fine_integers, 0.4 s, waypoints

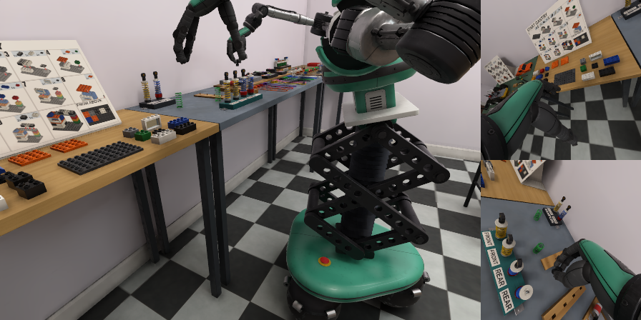R 534 -239 970, 1 0 -100, 92 38 1, 4, tips 15 37 124, 24 56 125, 6 55 126, -10 42 56, -22 42 51. L 362 432 1021, -1 -1 -100, -98 -19 1, 96, tips 15 12 123, 21 -106 124, 4 -106 125, -13 -107 122, -28 -104 102. Base. Camera 139 951 1042, 29 -87 -41, -95 -30 -3
53353,-23863,97027,17439,26036,23,394,1502,3654,12445,2358,5596,12516,596,5499,12555,-984,4235,5599,-2188,4194,5060,36152,43155,102059,24154,-19840,-57,9600,1511,1199,12309,2108,-10569,12422,399,-10623,12529,-1252,-10687,12156,-2810,-10442,10219,0,0,0

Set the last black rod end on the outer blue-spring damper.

47578,-23452,95658,14472,27887,20,0,1535,4525,12196,2287,5273,12422,549,5016,12351,-1021,4155,5671,-2134,4154,5088,36136,43088,102015,24103,-19992,24,9600,1511,1199,12309,2108,-10569,12422,399,-10623,12529,-1252,-10687,12156,-2810,-10442,10219,-23,24,0
